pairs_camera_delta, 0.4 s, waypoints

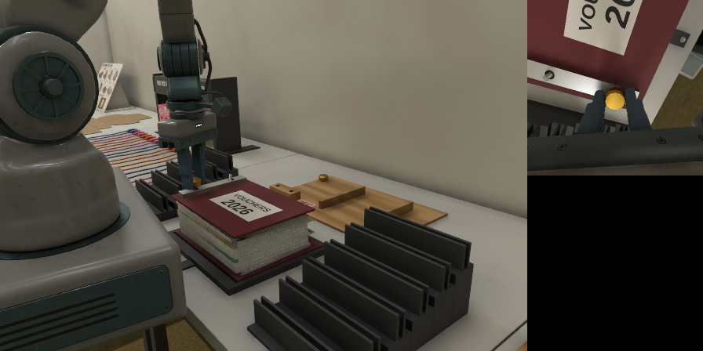R -132 9 787, 4 95 31, -52 28 -80, 24. Base. Camera 364, -5 -95 -31

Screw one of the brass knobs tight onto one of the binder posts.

position x=+1 y=+1 z=+1 rotation rx=+2.2 ry=+49.8 rz=+15.8 grip=-24 | base forward=+0 left=+0 turn_left=+0.0
